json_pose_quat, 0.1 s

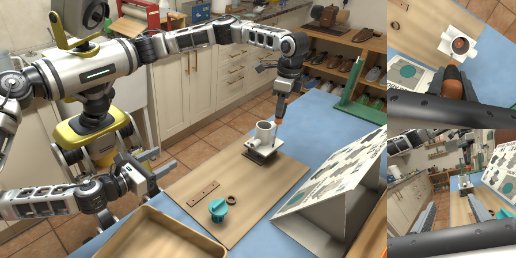R 422 -4 989, 0 100 -6, 100 0 1, 65. L 537 379 1026, 0 0 -100, -28 96 0, 29. Base. Camera 881 -318 1494, -59 55 -60, 69 73 -1
{"right": {"position": [0.422, -0.004, 0.989], "rotation": [0.483, -0.514, -0.516, -0.486], "gripper": 0.065}, "left": {"position": [0.537, 0.379, 1.026], "rotation": [0.001, -0.142, 0.990, 0.001], "gripper": 0.029}, "base": [0.000, 0.000, 0.000]}

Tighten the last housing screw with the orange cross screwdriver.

{"right": {"position": [0.422, -0.003, 0.989]}, "left": {"position": [0.537, 0.380, 1.024], "rotation": [0.001, 0.115, 0.993, 0.000], "gripper": 0.019}}
